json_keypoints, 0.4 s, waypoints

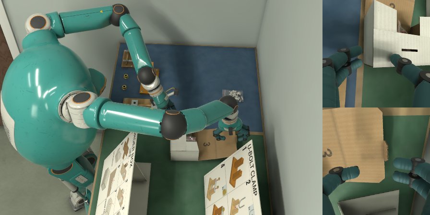R 556 -429 78, 18 -4 -98, 84 -51 18, 48, tips 0 -33 130, 12 32 131, -12 32 130. L 396 -234 78, 25 -51 -82, -50 -80 34, 45, tips 0 32 146, 12 -30 147, -12 -31 147. Base. Camera -184 -1197 1557, 30 55 -78, 88 -48 0
{"right": {"points": [533.4, -424.3, 195.5, 527.0, -411.9, 71.5, 584.2, -446.9, 83.8], "thumb": [0.0, -33.2, 129.5], "index": [11.5, 32.2, 130.7], "middle": [-11.5, 32.0, 130.4]}, "left": {"points": [365.5, -172.6, 176.6, 379.5, -259.8, 89.0, 412.3, -207.7, 66.8], "thumb": [0.0, 31.9, 145.7], "index": [11.5, -30.3, 146.9], "middle": [-11.5, -30.9, 146.5]}, "base": [0.0, 0.0, 0.000]}

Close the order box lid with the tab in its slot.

{"right": {"points": [552.5, -458.0, 162.0, 521.8, -426.1, 45.4, 580.3, -460.7, 40.4], "thumb": [0.0, -33.1, 130.1], "index": [11.5, 32.4, 130.6], "middle": [-11.5, 31.3, 130.0]}, "left": {"points": [365.1, -174.1, 167.1, 383.4, -252.3, 74.4, 408.7, -211.3, 58.6], "thumb": [0.0, 25.0, 145.2], "index": [11.5, -30.2, 147.0], "middle": [-11.5, -31.2, 147.3]}, "base": [-0.1, 0.1, 0.000]}
